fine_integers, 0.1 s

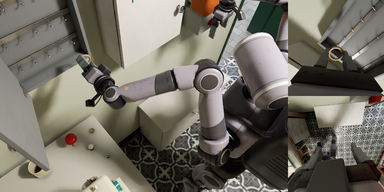R 376 -252 452, 0 0 -100, 0 -100 0, 94. L 575 370 580, 98 -18 -11, 18 47 86, 44. Camera 37 623 1217, 37 -39 -84, -73 -69 0
37577,-25167,45205,-31412,-5,2,9400,57479,37003,58024,9940,14052,6447,4382

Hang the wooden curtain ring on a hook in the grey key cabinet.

37590,-25114,45216,-31415,-4,0,9400,57689,36644,58719,9767,13889,6550,3366
